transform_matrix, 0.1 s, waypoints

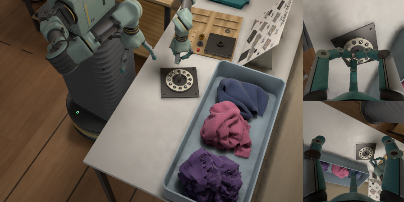R 443 -183 1117, 0 0 -100, 0 100 0, 142, tips 0 -82 147, 71 41 147, -71 41 147. L 525 72 898, 0 0 -100, 74 67 0, 13, tips 0 14 132, 13 -7 132, -13 -7 132. Base. Camera 988 -870 2110, -31 46 -83, 84 54 -2
right matrix: -1.000 0.000 -0.002 0.443 0.000 1.000 0.002 -0.183 0.002 0.002 -1.000 1.117; gripper: 0.142; thumb: 0.000 -0.082 0.147; index: 0.071 0.041 0.147; middle: -0.071 0.041 0.147
left matrix: -0.669 0.743 -0.003 0.525 0.743 0.669 -0.002 0.072 0.001 -0.003 -1.000 0.898; gripper: 0.013; thumb: 0.000 0.014 0.132; index: 0.013 -0.007 0.132; middle: -0.013 -0.007 0.132
base: 0.000 0.000 0.000

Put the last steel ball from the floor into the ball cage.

right matrix: -1.000 0.000 -0.001 0.444 0.000 1.000 0.001 -0.182 0.001 0.001 -1.000 1.116
left matrix: -0.663 0.748 0.000 0.527 0.748 0.663 0.000 0.068 0.000 0.000 -1.000 0.846; gripper: 0.000; thumb: 0.000 0.011 0.130; index: 0.006 -0.004 0.128; middle: -0.006 -0.004 0.127
